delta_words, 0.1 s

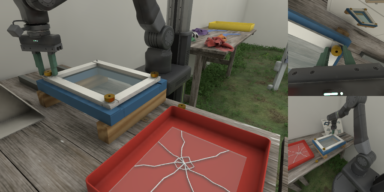R -324 216 589, -1 100 0, -100 -1 9, 34. Base. Camera 336, 0 46 89, 100 -1 0

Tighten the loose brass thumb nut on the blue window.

R left 1 ccw 30 B500500500
